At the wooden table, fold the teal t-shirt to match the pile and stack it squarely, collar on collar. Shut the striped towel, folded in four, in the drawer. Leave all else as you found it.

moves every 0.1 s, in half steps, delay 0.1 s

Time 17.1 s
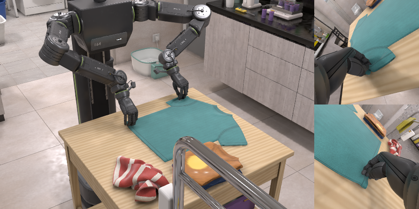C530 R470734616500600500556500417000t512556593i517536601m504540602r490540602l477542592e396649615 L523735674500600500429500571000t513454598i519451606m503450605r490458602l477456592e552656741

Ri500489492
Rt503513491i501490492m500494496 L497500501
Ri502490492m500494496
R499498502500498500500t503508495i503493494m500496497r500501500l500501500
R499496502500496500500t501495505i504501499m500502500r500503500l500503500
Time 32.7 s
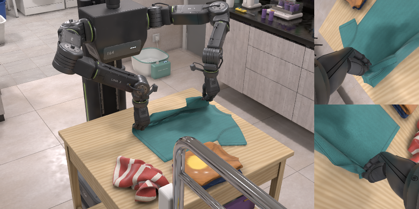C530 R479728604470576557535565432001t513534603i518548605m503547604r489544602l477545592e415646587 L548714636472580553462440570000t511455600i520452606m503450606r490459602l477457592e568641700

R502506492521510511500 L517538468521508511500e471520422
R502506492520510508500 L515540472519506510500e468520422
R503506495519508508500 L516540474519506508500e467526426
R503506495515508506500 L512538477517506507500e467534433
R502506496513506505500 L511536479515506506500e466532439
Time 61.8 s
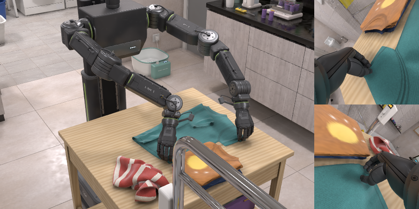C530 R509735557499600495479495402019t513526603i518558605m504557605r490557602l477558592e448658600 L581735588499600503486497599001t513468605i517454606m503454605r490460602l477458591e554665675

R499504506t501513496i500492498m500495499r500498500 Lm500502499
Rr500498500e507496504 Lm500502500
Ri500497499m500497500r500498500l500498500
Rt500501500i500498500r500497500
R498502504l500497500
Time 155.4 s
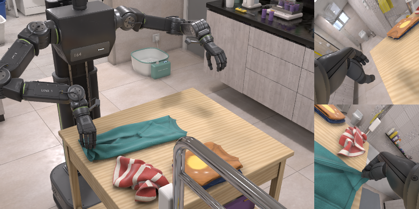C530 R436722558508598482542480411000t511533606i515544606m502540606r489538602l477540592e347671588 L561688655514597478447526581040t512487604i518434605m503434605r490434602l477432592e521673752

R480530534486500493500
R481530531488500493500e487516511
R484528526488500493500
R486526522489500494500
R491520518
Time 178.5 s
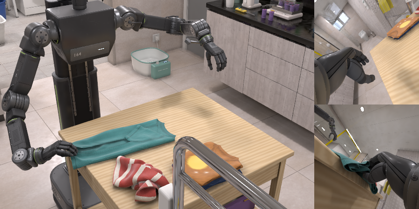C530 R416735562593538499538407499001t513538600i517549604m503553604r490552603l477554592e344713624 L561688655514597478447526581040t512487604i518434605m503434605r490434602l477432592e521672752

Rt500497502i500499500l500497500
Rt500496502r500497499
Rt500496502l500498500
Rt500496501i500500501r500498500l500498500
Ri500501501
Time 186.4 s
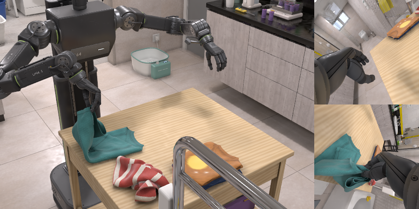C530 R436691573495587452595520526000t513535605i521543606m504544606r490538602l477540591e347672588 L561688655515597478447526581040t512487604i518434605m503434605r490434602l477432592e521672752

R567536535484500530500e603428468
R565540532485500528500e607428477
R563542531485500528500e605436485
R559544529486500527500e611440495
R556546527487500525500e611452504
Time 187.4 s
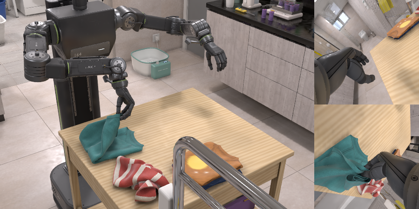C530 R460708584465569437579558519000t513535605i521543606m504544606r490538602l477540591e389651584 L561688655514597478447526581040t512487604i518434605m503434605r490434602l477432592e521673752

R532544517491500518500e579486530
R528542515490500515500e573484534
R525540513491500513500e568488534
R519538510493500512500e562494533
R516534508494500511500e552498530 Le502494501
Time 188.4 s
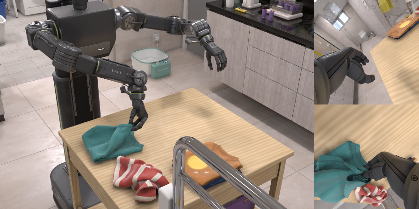C530 R470723588453554430567573513000t513535605i521543606m504544606r490538602l477540591e413648595 L561688655514597478447526581040t512487604i518434605m503434605r490434602l477432592e521672752

hold
hold
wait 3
R496498500
hold
hold
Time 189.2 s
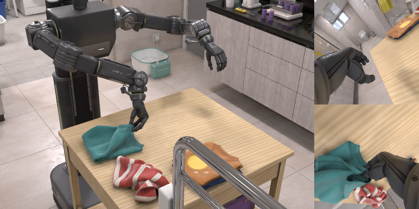C530 R470724588453554430567574513000t513535605i521543606m504544606r490538602l477540591e413647595 L561688655514597478447526581040t512487604i518434605m503434605r490434602l477432592e521672752

R496500500
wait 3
R497498501
hold
R497496501
R492490498502502496500
R485482494502502492500
R477474492504500488500
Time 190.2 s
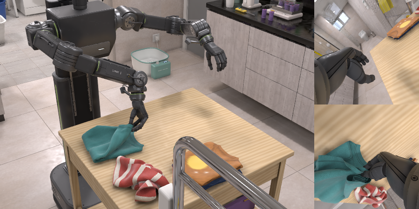C530 R470723588453555430567573513000t513535605i521543606m504544606r490538602l477540591e413647595 L561688655514597478447526581040t512487604i518434605m503434605r490434602l477432592e521672752

R472468490507500486500
R468460488508500484500
R465456486510500481500
R459452483511500479500
R455450483513500475500
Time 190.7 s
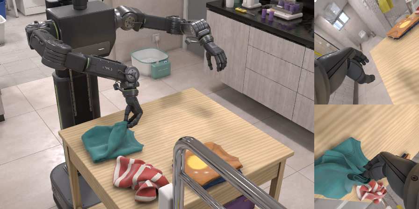C530 R465717586459562433574566516000t513535605i521543606m504544606r490538602l477540591e403643589 L561688655514597478447526581040t512487604i518434605m503434605r490434602l477432592e521672752

R449446480514500473500
R446442478513500471500
R442440476514500469500e380476480
R440438473517502468500e378478488
R437440474518502466500
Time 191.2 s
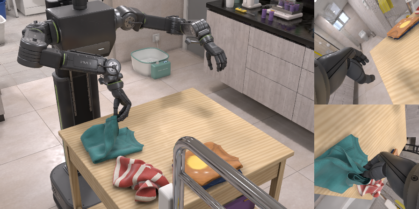C530 R456707582472574439585549521000t513535605i521543606m504544606r490538602l477540591e382638583 L561688655514597478447526581040t512487604i518434605m503434605r490434602l477432592e521672752

R435442473518500466500
R432444471519500465500
R430446470517500464500
R428448469518502462500
R428450469518502462500
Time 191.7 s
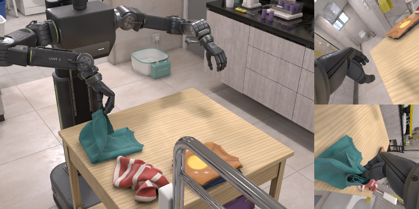C530 R444696577491586449593525526000t513535605i521543606m504544606r490538602l477540591e355637583 L561688655514597478447526581040t512487604i518434605m503434605r490434602l477432592e521672752

R428454469520500463500
R431462468519500465500
R431472468519500465500
R431482468516500465500
R433492469516500465500
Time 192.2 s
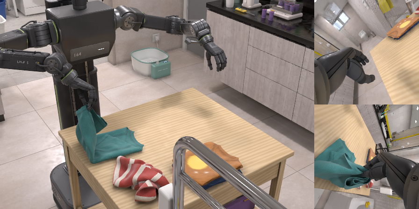C530 R431688571514591461596497527000t513535605i521543606m504544606r490538602l477540591e330642592 L561688655514597478447526581040t512487604i518434605m503434605r490434602l477432592e521672752

R437498469515500467500
R441500471516502470500
R442502472515502472500
R446504474514500473500
R451506477511500474500
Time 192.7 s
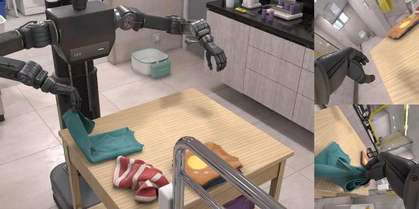C530 R420687565534589471593473525000t513535605i521543606m504544606r490538602l477540591e317648601 L561688655514597478447526581040t512487604i518434605m503434605r490434602l477432592e521672752

R455508479509500478500
R460508481508502480500
R465508484507500483500
R471508487506500485500
R481504492
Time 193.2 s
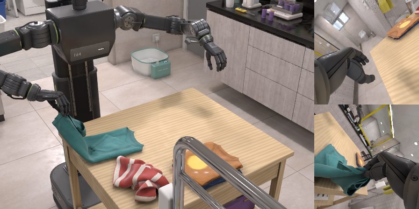C530 R412688561546585477588458523000t513535605i521543606m504544606r490538602l477540591e312650606 L561688655514597478447526581040t512487604i518434605m503434605r490434602l477432592e521672752

hold
R496500500
hold
hold
hold
hold
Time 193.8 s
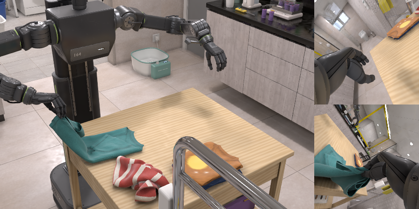C530 R410689560551583479586453522000t513535605i521543606m504544606r490538602l477540591e311650607 L561688655514597478447526581040t512487604i518434605m503434605r490434602l477432592e521672752

hold
R501498503
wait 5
L488498493t501502500i500499500m500499500r500499500l500499500
L476498485t501503500i500498500m500498500r500497500l500498500
L465500477i500498500m500498500l500498500
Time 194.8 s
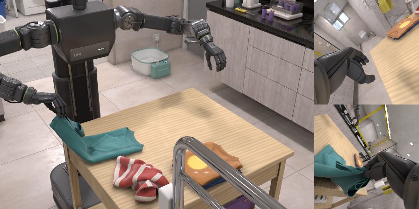C530 R410689560551583479586453522000t513535605i521543606m504544606r490538602l477540591e311650607 L560688654514597478447526581041t513487604i518434605m503434605r490434602l477432592e521672752

L457502471502502501500t500502500i500498500m500498500r500497500l500498500
L449502464t500502500i500497500m500497500r500498500l500498500
L444502461t500502500r500498500l500498500
L436504458501502503500t500504500i500497500m500497500r500497500l500497500
L432506453501502503500t500502500r500498500
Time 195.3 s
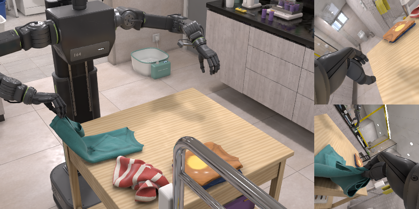C530 R410689560551583479586453522000t513535605i521543606m504544606r490538602l477540591e311650607 L551688647514597479448525582048t513491604i518430605m503430605r489430602l477428592e523669749

L428508448501502503500t500504500i500496500m500496500r500496500l500497499
L422508443504504502500t500502500i500498500m500498500r500498500l500499500e510548429
L416510440t500505500i500496500m500496500r500496500l500497499e511538422
L412512436504504502500t500502500i500499500m500499500r500498500l501499500e513526419
L410516435503504504500t500505500i500495500m500495500r500495500l500496499e514514417
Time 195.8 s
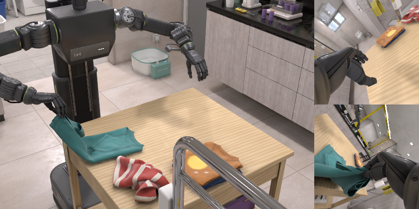C530 R410689560551583479586453522000t513535605i521543606m504544606r490538602l477540591e311650607 L536691636512597481449522583058t513496604i518426605m503425605r489425602l476424591e526676737

L407520433503504504500t500502500i500498500m500498500r500498500l500498499e514506413
L405522432503504504500t500505500i500495500m500495500r500495500l500495498e513500407
L403524431504506502500t500502500i500499500m500499500r500499500l500497499e510494404
L403526431505506503500t500504500i500496500m500496500r500496500l499494498e509484401
L403528431505506503500t500502500i500498500m500498500r500498500l500498499e509468396
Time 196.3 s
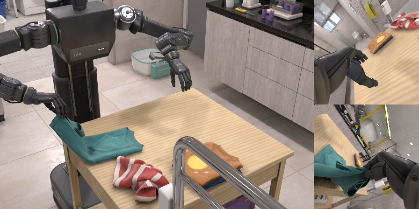C530 R410689560551583479586453522000t513535605i521543606m504544606r490538602l477540591e311650607 L518695622510598484450519585067t513500604i518421605m503421605r489420602l477420590e528678720

L403530431505504503500t500504500i500496500m500496500r500496500l500497498e507456393
L402532433504506505500t500502500i500498500m500498500r500498500e500450389
L404532434504506505500t500502500i500498500m500497500r500498500l499496498e491454392
L407532433505506503500t500502500i500498500r500498500l499496498e480462388
L405534432507506504500m500498500e471466388
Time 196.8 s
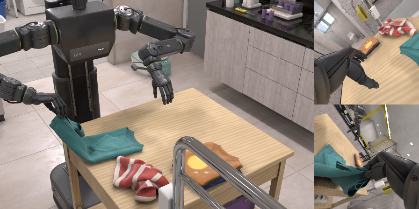C530 R410689560551583479586453522000t513535605i521543606m504544606r490538602l477540591e311650607 L498702608507599487453515587076t512505604i518417605m503417605r489416603l477419589e529670698

L403536431507506504500l499496498e461460385
L403540431507506504500e452454385
L407542433505506503500t500501500m500499500r500499500e449448392
L413546438505506503500e442452400
L421546445505506503500l500498499e437458408
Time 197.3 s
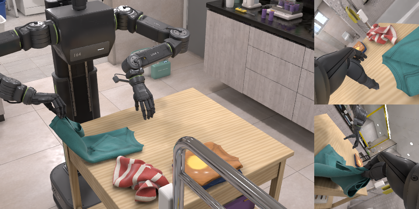C530 R410689560551583479586453522000t513535605i521543606m504544606r490538602l477540591e311650607 L479710594505600492456509589079t512507604i518415605m503415605r489415603l477417588e521662675

L433548451505506503500e439472423
L444548460504504505500i500499500e446492440
L455548470504504505500
L465548477504502505500
L473548483
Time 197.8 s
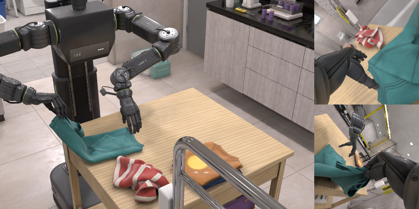C530 R410689560551583479586453522000t513535605i521543606m504544606r490538602l477540591e311650607 L468719585503600496459505591080t512507604i518414605m503415605r489414603l477415587e510658660

L481548490504500502500
L487548495
L490542497
L496530500
L497516501
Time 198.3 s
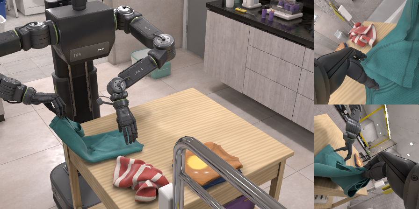C530 R410689560551583479586453522000t513535605i521543606m504544606r490538602l477540591e311650607 L463729582501600498459502591080t512507604i518414605m503415605r489414603l477415587e505664657

hold
hold
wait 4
L504498505
hold
hold
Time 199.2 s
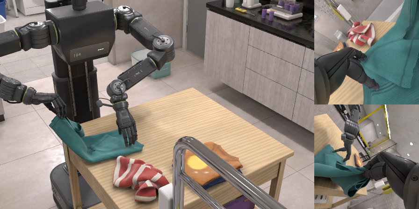C530 R410689560551583479586453522000t513535605i521543606m504544606r490538602l477540591e311650607 L463731582501600498459502591080t512507604i518414605m503415605r489414603l477415587e504665657

hold
hold
L501502503
L501506503
L501512503
L501514503e495502497
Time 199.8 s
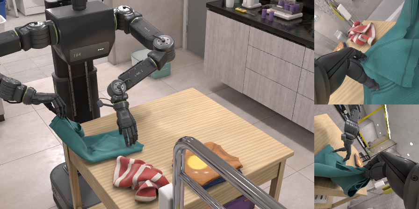C530 R410689560551583479586453522000t513535605i521543606m504544606r490538602l477540591e311650607 L464731582501600498459502591080t512507604i518414605m503415605r489414603l477415587e505665657

L501514503
L499512502
hold
L501504503
hold
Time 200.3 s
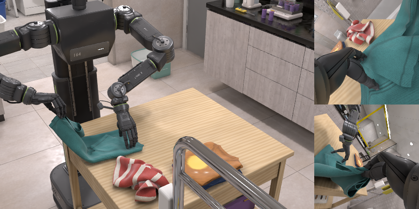C530 R410689560551583479586453522000t513535605i521543606m504544606r490538602l477540591e311650607 L464734582501600498459502591080t512507604i518414605m503415605r489414603l477415587e504666657

hold
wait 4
Re502506501
hold
Re503506499 Lt501499500
hold
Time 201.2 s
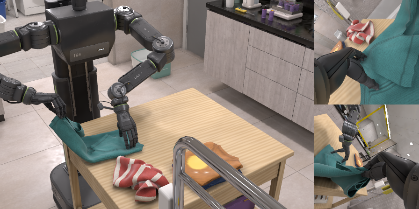C530 R410689560551583479586453522000t513535605i521543606m504544606r490538602l477540591e311651607 L464734582501600498459502591081t512507604i518414605m503415605r489414603l477415587e504666657

Re504502497
hold
hold
Re504500497
hold
Lt500499500
Lt500498500
Lt500497500
Lt500497500
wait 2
R501502503501500498500 L503498504
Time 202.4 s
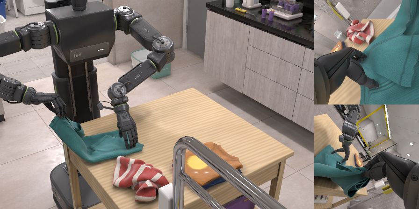C530 R410689560551583479586453522000t513535605i521543606m504544606r490538602l477540591e311651607 L464734582501600498459502591077t513504604i518414605m503415605r489414603l477415587e504666657

R501508503502500496500 L506498505
R501512503503500495500 L511498510
R500514504503500495500 L514500512
R500518504504502493500 L515500515
R500522504504502493500 L518500516500498500500
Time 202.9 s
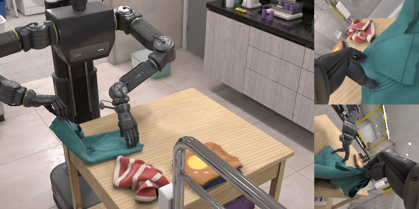C530 R410691560553582480584451521000t513535605i521543606m504544606r490538602l477540591e311651607 L465734583501600498459502591076t513503604i518414605m503415605r489414603l477415587e505666658

R501526503505500491500 L520498517
R501528503506500489500e507514495 L522498518
R501532503506500489500e506528497 L526498520500498500500
R500536504507500488500e505550503 L526500523
R501538503506500485500e505646534 L528500524500498500500t500502501
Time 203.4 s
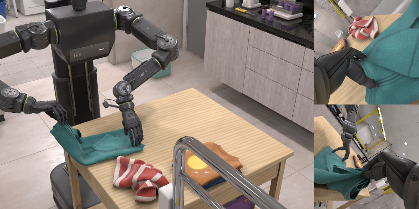C530 R410697560559579483581445520000t513535605i521543606m504544606r490538602l477540591e312653607 L469734586501600498458502591076t513503604i518414605m503415605r489414603l477415587e509666661

R498542504508502481500e541760576 L532500526500496500500t499503500
R489552499510506481500e555776592 L533498527t499503500
R463564485513516480500e553738602 L537498528
R444576477518522482500 L536498530500498500500t500501500
R467566489515512481500 L535498532500498500500
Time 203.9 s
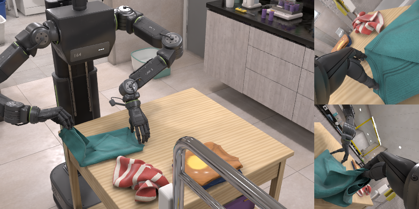C530 R415702562568572489573435521000t513535605i521543606m504544606r490538602l477540591e319687614 L475735591501600498456502590080t512507604i518414605m503415605r489414603l477415587e514665665

R492556498513504480500 L537500533502496501500
R502552501511502479500 L541500530e524492528
R504550500511500479500 L539500529e524490528
R502548501509500478500 L536498530500496500500e523492530
R502546501508500480500 L534498529e521494529
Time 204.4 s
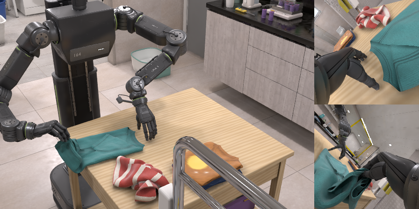C530 R411716560578562493562422510000t513535605i521543606m504544606r490538602l477540591e326703623 L483734597501600499455502589080t513507604i518414605m503415605r489414603l477415587e519664672

R504544502508500480500 L533498528e519494528
R504544502510500481500 L532500526500498500500
R504546502510500481500 L530500525500498500500
R504544505509500482500 L528498524
R504542505509500482500 L527498521500498500500
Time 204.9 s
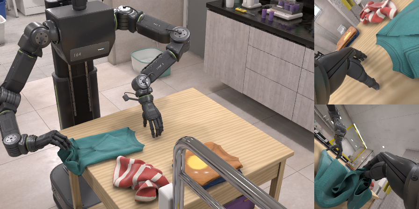C530 R412725560586550497550414504000t513536605i521543606m504545606r490538602l477540591e335710625 L489734602501600498453502588080t513507604i518414605m503415605r489414603l477415587e523663678

R503538504508500484500 L522498518500498500500
R504534502505500487500 L520500517
R504528502505502491500e520506492 L517500516500498500500
R503522504503502495500e511500492 L513500514
R501516503502500496500e505498491 L512498511
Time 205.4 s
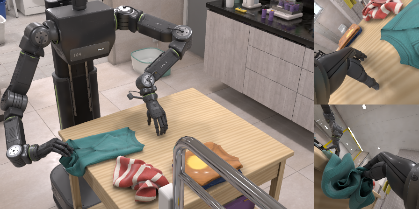C530 R412732560591542499542409500000t513536605i521543606m504545606r490538602l477540591e342713625 L494734605501600498452502588080t513507604i518414605m503415605r489414603l477415587e525662682

R501512503 L509498509
hold
hold
hold
hold
hold
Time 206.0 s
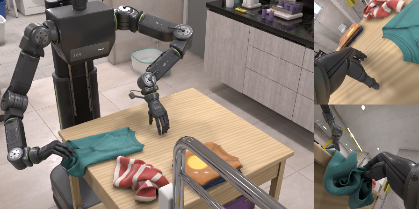C530 R413734560591541499541409499000t513536605i521543606m504545606r490538602l477540591e342713624 L495734606501600499452502588080t513507604i518414605m503415605r489414603l477415587e526662684

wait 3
L493492496
L483482489500502500500
L472474481500504500500
L462470473e484482462
L452474463500506500500
L445480458500506500500
